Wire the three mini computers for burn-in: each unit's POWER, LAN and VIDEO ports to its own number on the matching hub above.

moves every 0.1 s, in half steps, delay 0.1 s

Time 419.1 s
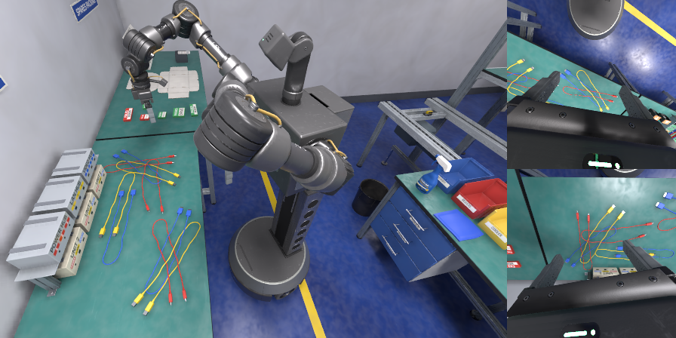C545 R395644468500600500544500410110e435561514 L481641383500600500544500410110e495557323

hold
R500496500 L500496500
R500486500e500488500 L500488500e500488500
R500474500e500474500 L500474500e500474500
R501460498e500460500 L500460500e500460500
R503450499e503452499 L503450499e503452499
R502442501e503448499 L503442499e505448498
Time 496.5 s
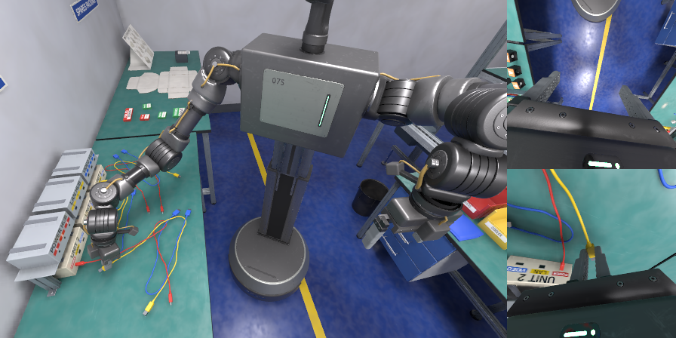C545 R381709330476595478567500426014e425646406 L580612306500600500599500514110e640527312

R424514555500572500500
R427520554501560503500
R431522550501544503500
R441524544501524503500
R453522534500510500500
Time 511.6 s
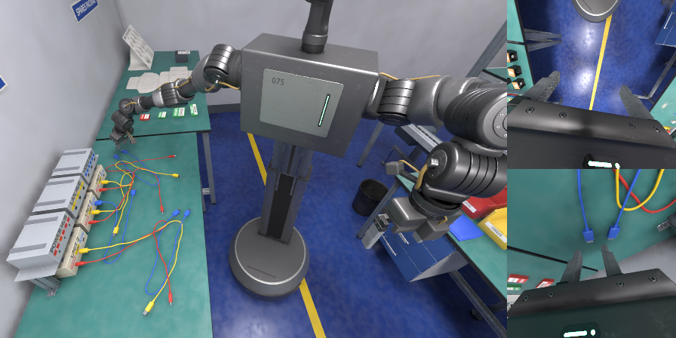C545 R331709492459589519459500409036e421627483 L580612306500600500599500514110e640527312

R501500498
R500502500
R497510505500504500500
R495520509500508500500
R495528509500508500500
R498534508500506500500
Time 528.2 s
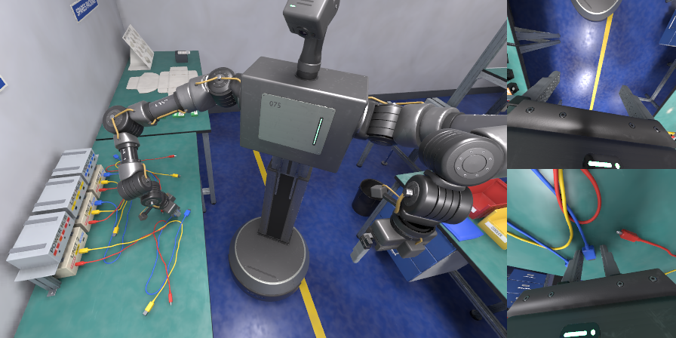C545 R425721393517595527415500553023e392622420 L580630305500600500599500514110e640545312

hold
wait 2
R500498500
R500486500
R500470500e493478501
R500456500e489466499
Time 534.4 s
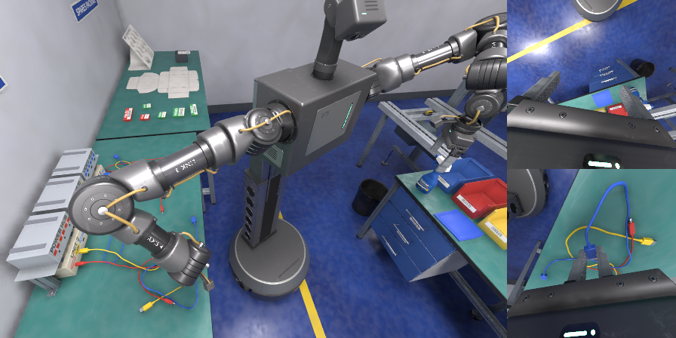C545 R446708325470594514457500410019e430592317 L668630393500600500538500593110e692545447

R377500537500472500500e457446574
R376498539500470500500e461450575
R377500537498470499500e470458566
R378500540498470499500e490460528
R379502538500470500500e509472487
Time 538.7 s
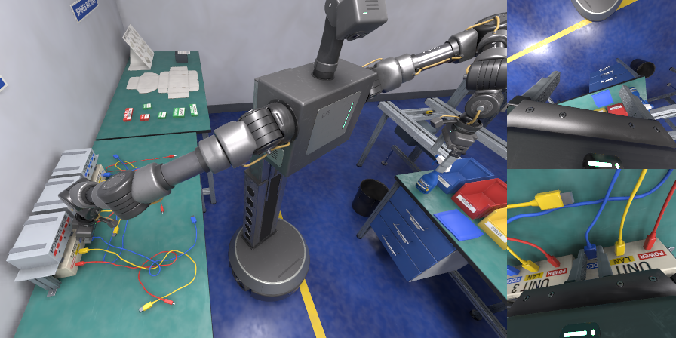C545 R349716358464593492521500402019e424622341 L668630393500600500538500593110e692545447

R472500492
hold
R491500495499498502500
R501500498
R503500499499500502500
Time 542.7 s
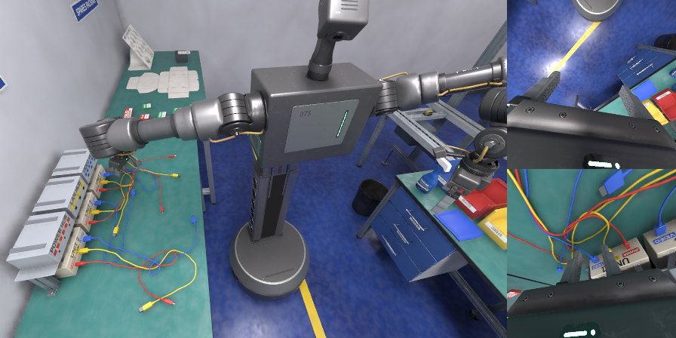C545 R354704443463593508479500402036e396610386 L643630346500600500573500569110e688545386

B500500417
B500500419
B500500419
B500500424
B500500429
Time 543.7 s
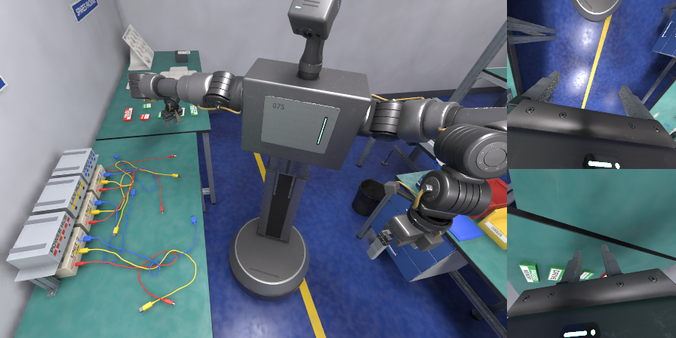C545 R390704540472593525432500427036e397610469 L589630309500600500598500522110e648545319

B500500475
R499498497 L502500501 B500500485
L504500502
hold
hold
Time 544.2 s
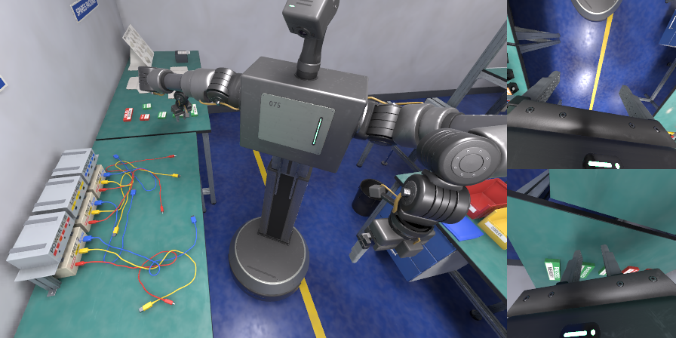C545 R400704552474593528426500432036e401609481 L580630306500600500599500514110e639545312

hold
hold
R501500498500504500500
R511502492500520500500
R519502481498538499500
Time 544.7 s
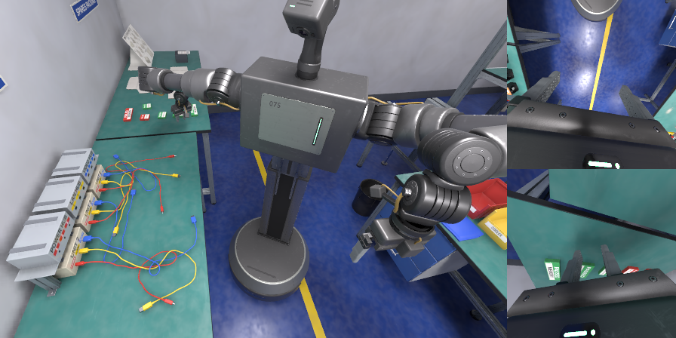C545 R400704551475593528426500433036e401609481 L580630306500600500599500514110e639545312

R510502451498556499500
R498502422498568499500
R486502398496574498500
R485502386496576498500
R483502381496576498500
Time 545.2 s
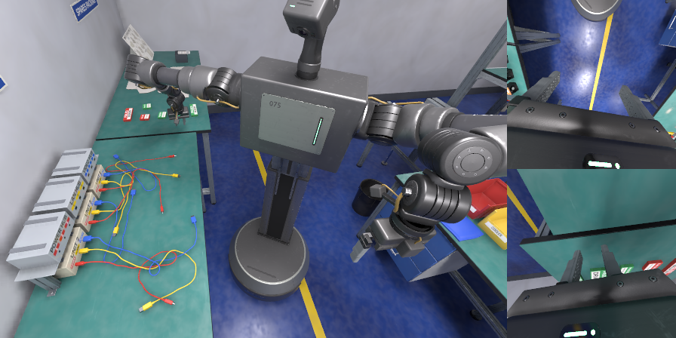C545 R400705538489593534404499473036e395596472 L580630306500600500599500514110e639545312

R483502376496576498500
R482502374496576498500
R481502373498574499500
R479502372497574501500
R478504369497574501500
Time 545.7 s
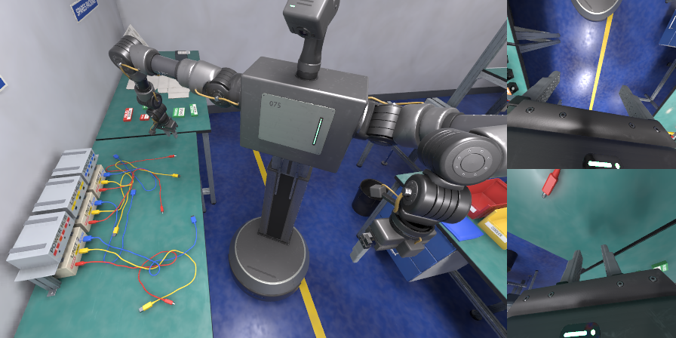C545 R396705508512594531406500535036e393580466 L580630306500600500599500514110e639545312

R480504370497574501500
R478504369497574501500
R477504366497576501500
R477504366499576502500
R477504366498574504500
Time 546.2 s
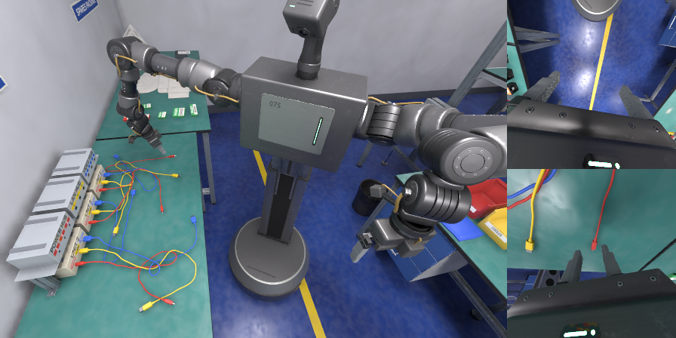C545 R391706476526595517446500584036e393579465 L580630306500600500599500514110e639545312

R474504367498574504500
R474504367498574504500
R474504367501576503500
R474504367501576503500
R473504369501574503500
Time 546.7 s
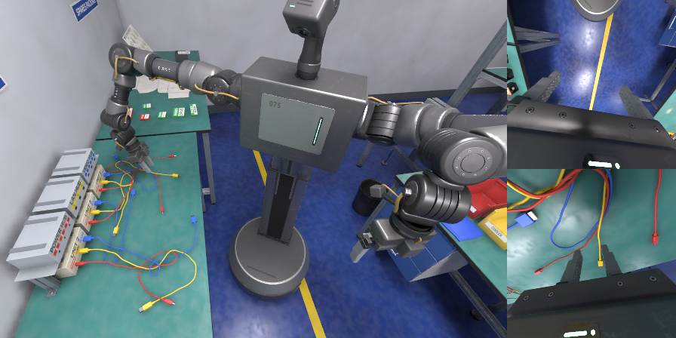C545 R384707443528596498506500600036e392586465 L580630306500600500599500514110e639545312

R472504368501574503500
R473504371501574503500
R473504371501576503500
R471504374501576503500
R471502379503574504500
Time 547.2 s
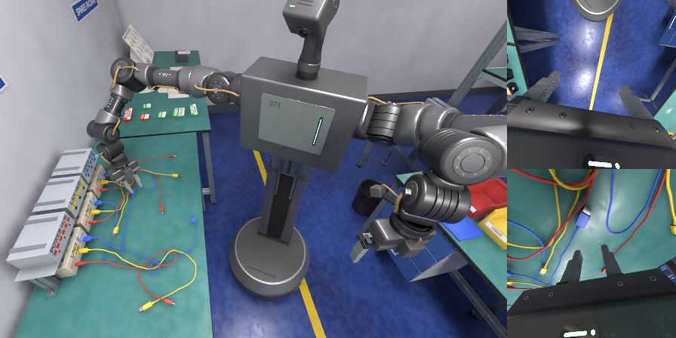C545 R377708412520597484564500577036e391598461 L580630306500600500599500514110e639545312

R471502381503574504500
R475504388504574502500e498558443
R477506396502572501500
R478506408502562501500
R483506428502546501500
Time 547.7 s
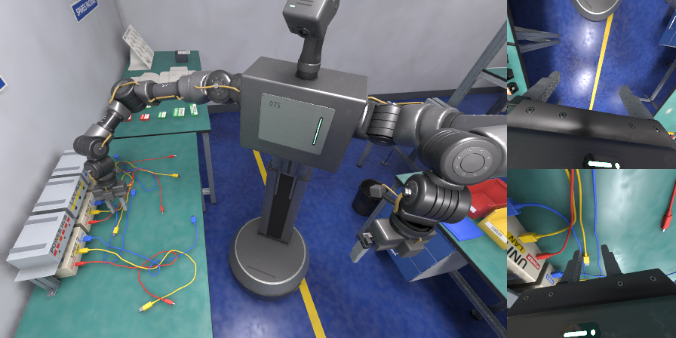C545 R371709383506597477597500524036e390613448 L580630306500600500599500514110e639545312

R489502456502526501500
R496500482
hold
hold
hold
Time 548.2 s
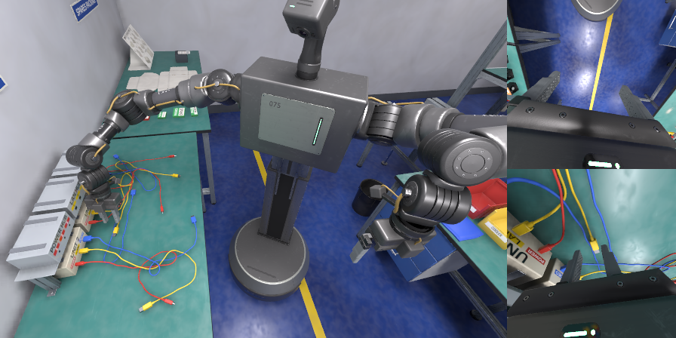C545 R368710373501597478600500503036e390619440 L580630306500600500599500514110e639545312

hold
hold
R499500502
hold
hold
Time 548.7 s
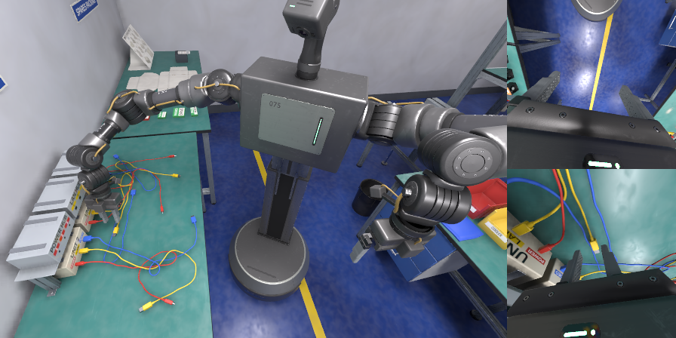C545 R368710374501597478600500503036e390619441 L580630306500600500599500514110e639545312

hold
hold
R500500500500500500471
hold
hold
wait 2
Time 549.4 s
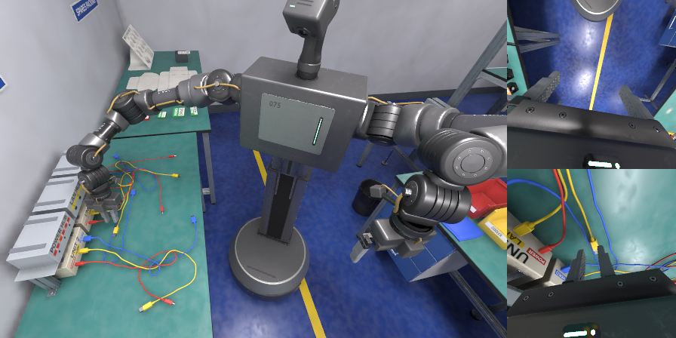C545 R368710374501597478600500503016e390619441 L580630306500600500599500514110e639545312

hold
R508500493500494500500
R521498482500484500500
R525512477500482500500
R517534484
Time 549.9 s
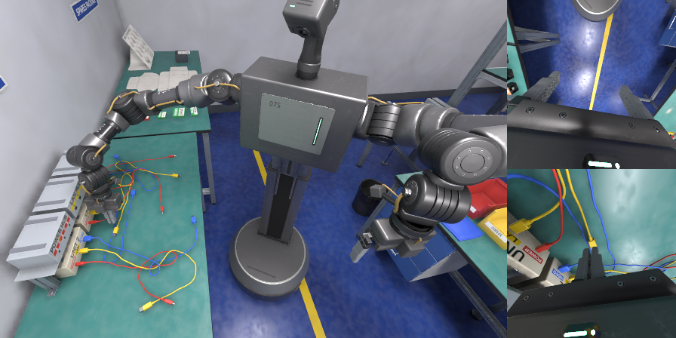C545 R370710373502597478600500508003e391619440 L580630306500600500599500514110e639545312

R507546495
R500540500
R496522500
R493508501
R491500500
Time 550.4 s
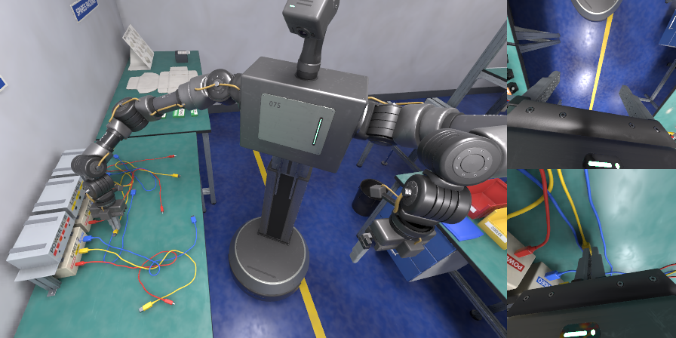C545 R371718370503597478599500512003e392624436 L580630306500600500599500514110e639545312

R490498497
R492500498
hold
hold
R500498500
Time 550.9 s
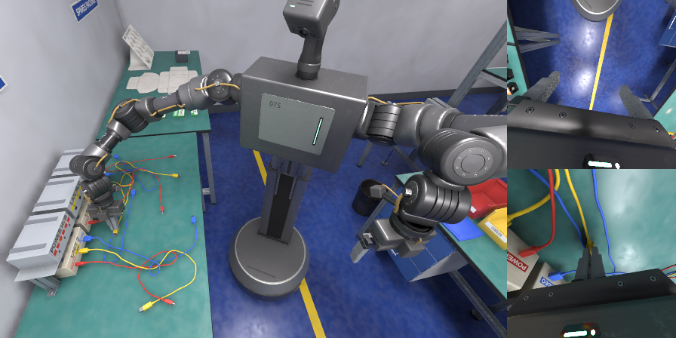C545 R369718370503597478599500512003e392624435 L580630306500600500599500514110e639545312

hold
hold
R500500500
R500500500500500500514
hold
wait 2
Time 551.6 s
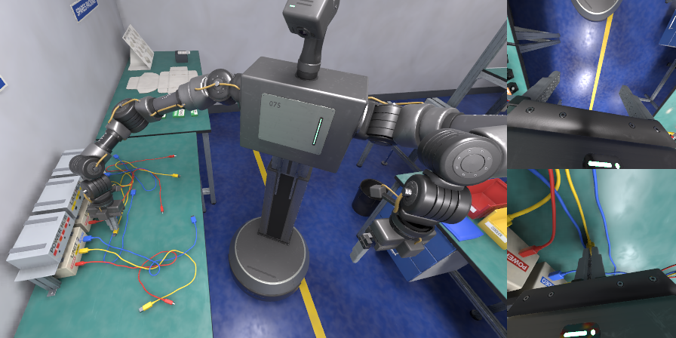C545 R369718370503597478599500512005e392624435 L580630306500600500599500514110e639545312

hold
R500500500
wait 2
R501500498500498500500
hold
R501504498
R500510500
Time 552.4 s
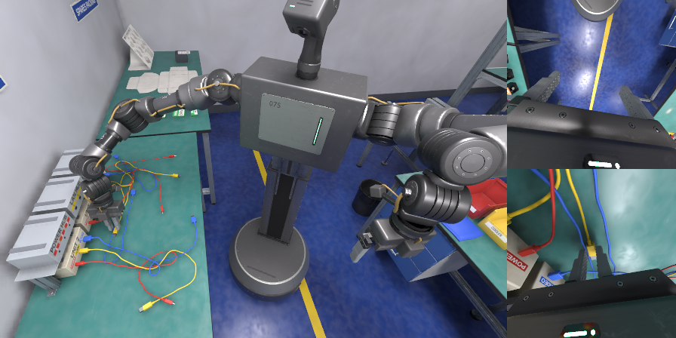C545 R370718370503597478599500513017e392625435 L580630306500600500599500514110e639545312

R500512500
R500508500
R500504500
hold
hold
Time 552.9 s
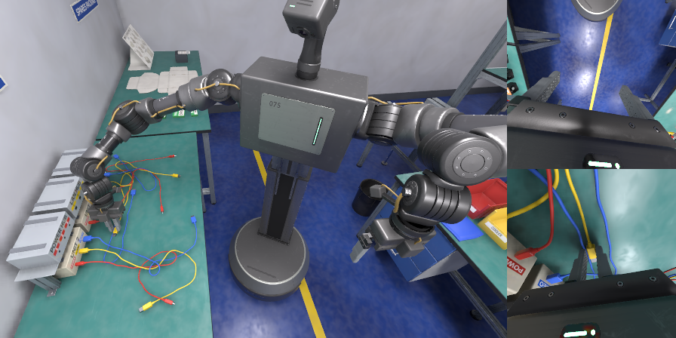C545 R369720370503597478599500513017e392626434 L580630306500600500599500514110e639545312

hold
R502500501500500500483
hold
hold
hold
hold
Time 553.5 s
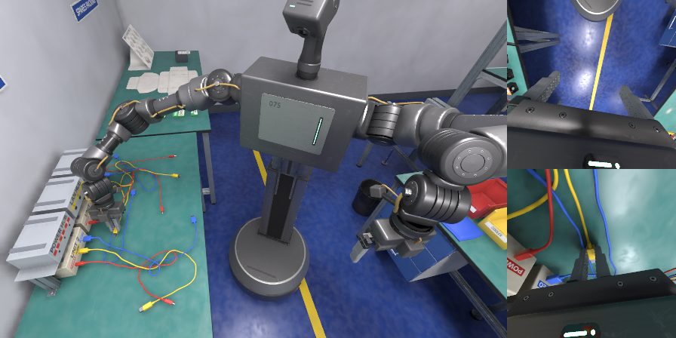C545 R370720370503597478599500513014e392626434 L580630306500600500599500514110e639545312

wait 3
R500494500
R500488500
R500480500
R500476500
R500480500
R500488500
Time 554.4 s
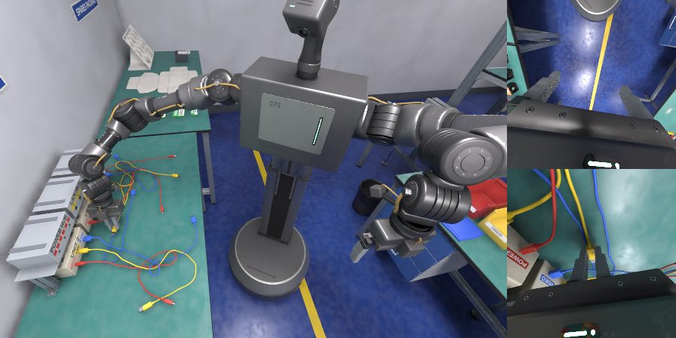C545 R370716370503597478599500513014e392623435 L580630306500600500599500514110e639545312

hold
R500500500
hold
R500498500
R500486500
R503472504500502500500
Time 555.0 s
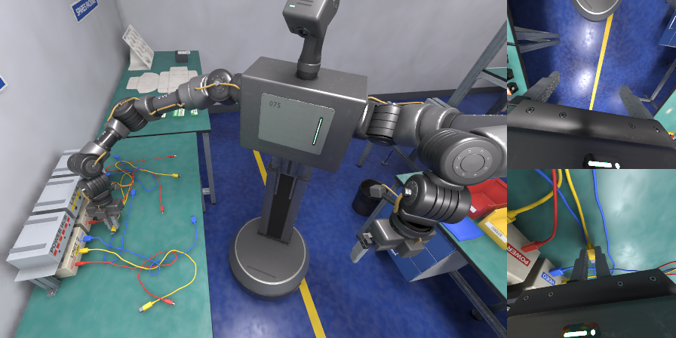C545 R369715370503597478599500513014e391623436 L580630306500600500599500514110e639545312

R519466516500514500500
R530466534500532500500
R525466547500550500500
R509466552498564499500
R490466554498572499500
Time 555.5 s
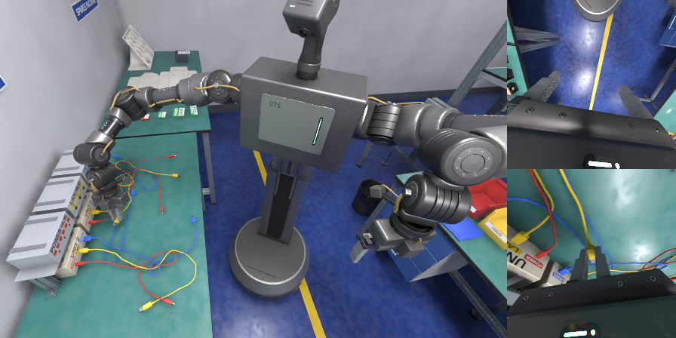C545 R374707376497597478599500488014e390617445 L580630306500600500599500514110e639545312

R479470554500574500500
R465470554501574498500
R455470556501574498500
R446468556500572500500
R445470555500572500500
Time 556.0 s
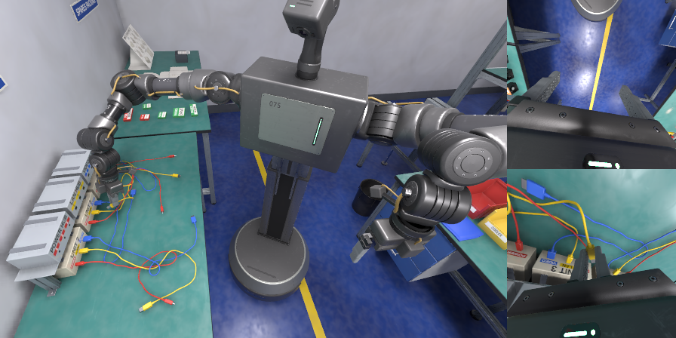C545 R366700390485597483574500432014e390606455 L580630306500600500599500514110e639545312

R442470551500574500500
R440470550500572500500
R444472547502560501500
R447474545502544501500
R455476540500524500500
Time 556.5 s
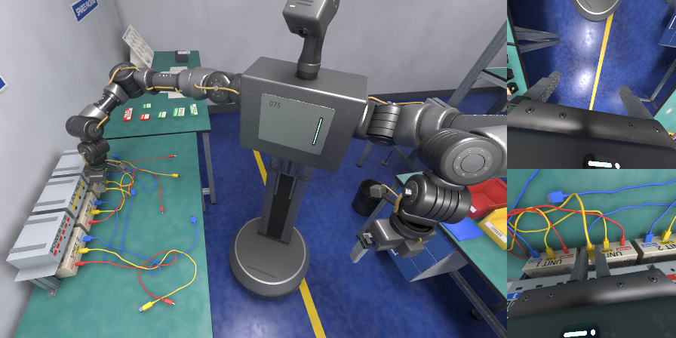C545 R353693402478597494526500403014e390600457 L580630306500600500599500514110e639545312

R463480533500510500500
R476488519
hold
hold
hold
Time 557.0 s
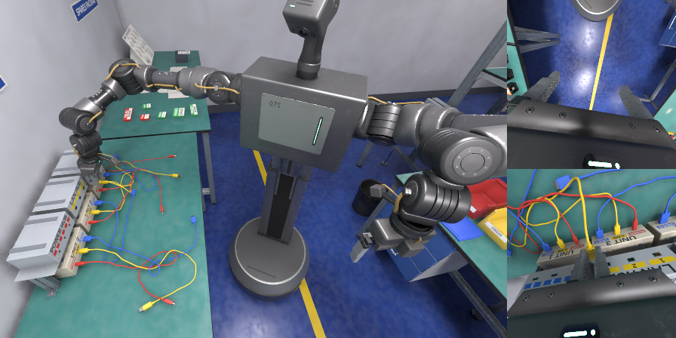C545 R346689407478597496519500402014e390598458 L580630306500600500599500514110e639545312

hold
R500500487500498500500
R499498472500496500500
R495498466500496500500
R494500472500496500500
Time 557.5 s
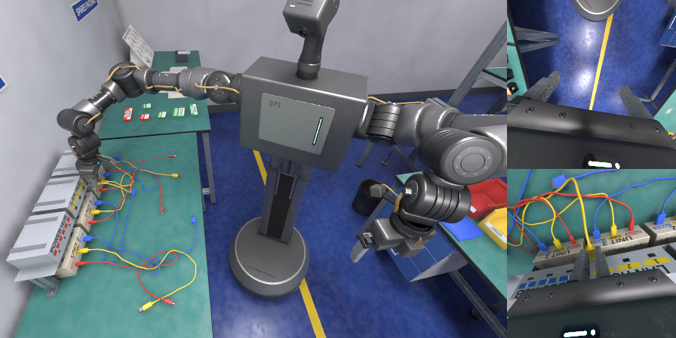C545 R346689404478597495520500402014e390600457 L580630306500600500599500514110e639545312

R493500483
hold
R496498500
R497500501
hold
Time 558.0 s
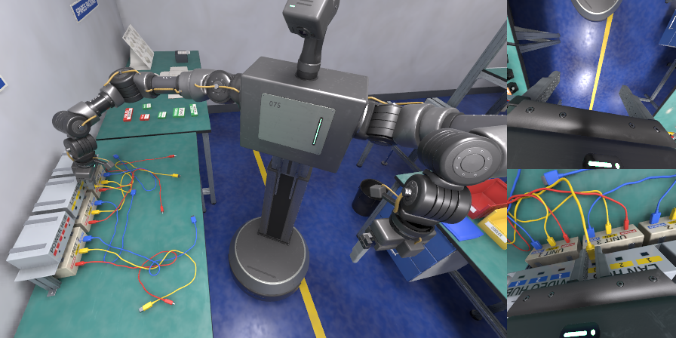C545 R344689401478597495522500402014e389603454 L580630306500600500599500514110e639545312

hold
hold
hold
R497498501
R491498500
R486500497
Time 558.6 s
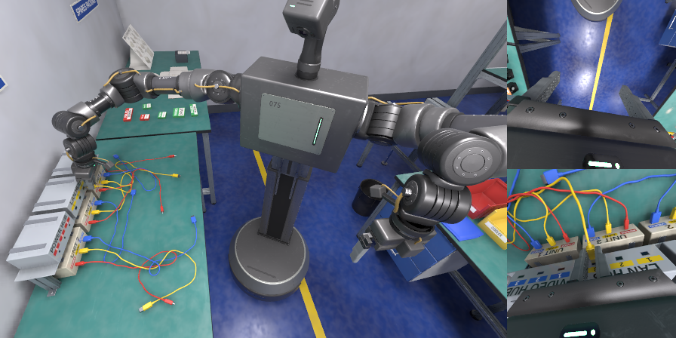C545 R344689401478597495522500402014e389604454 L580630306500600500599500514110e639545312

R479500496
R476500494
R471498494500500504500
R471498494499500506500
R471500494
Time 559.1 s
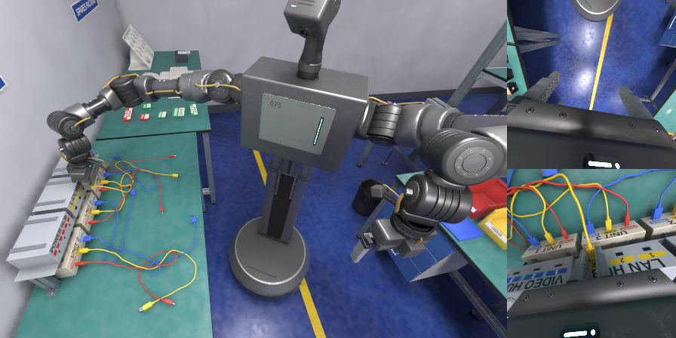C545 R340689401479598496522500402014e389607450 L581630306500600500599500514110e639545312

R481498497
R492498498
R502498501498502504500
R505498503
hold
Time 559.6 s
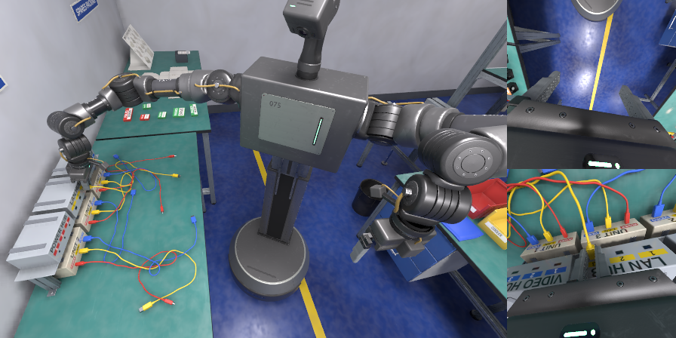C545 R340689400478597495521500402014e389606451 L580630306500600500599500514110e639545312

hold
hold
R504498500
R505498503501500498522
hold
hold
